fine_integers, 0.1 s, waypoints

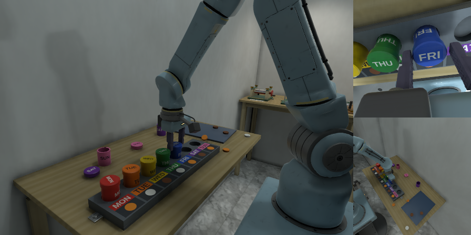R 435 78 68, 0 0 -100, 0 -100 0, 49. Base. Camera 73 586 343, 54 -79 -28, -82 -57 3
43473,7822,6810,31413,47,64,4924,0,0,0

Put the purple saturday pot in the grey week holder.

43638,7936,7610,31422,64,74,4924,0,-63,0
